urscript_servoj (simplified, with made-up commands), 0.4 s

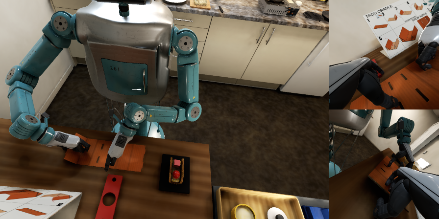R joints 44 42 -46 99 89 -70 -56, 438 -143 4, 0 11 -99, -1 99 11, 26, tips 16 18 107, 16 75 107, 6 43 74. L joints 31 17 -50 118 3 -77 60, 464 5 24, 13 -31 -94, -99 5 -15, 52, tips 15 -1 124, 15 -92 125, 6 -44 74. Torso joints 299. Base. Camera 755 196 747, -63 0 -78, -11 99 8
right: servoj([0.7679, 0.7319, -0.7944, 1.7222, 1.5490, -1.2279, -0.9703])
right: rq_move(187)
right: set_thumb([0.016, 0.018, 0.107])
right: set_index([0.016, 0.075, 0.107])
right: set_middle([0.006, 0.043, 0.074])
left: servoj([0.5399, 0.2945, -0.8777, 2.0508, 0.0437, -1.3498, 1.0419])
left: rq_move(117)
left: set_thumb([0.015, -0.001, 0.124])
left: set_index([0.015, -0.092, 0.125])
left: set_middle([0.006, -0.044, 0.074])
set_torso([0.299])
set_base([0.000, 0.000, 0.0000])

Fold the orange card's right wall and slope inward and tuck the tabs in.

right: servoj([0.7904, 0.6586, -0.8340, 1.7217, 1.4800, -1.2139, -0.8990])
right: set_thumb([0.017, 0.018, 0.107])
right: set_index([0.016, 0.074, 0.107])
left: servoj([0.5150, 0.3023, -0.8934, 2.0321, -0.0012, -1.3051, 1.0542])
left: rq_move(116)
left: set_thumb([0.012, 0.000, 0.124])
left: set_middle([0.006, -0.043, 0.074])
set_base([0.000, 0.000, -0.0001])
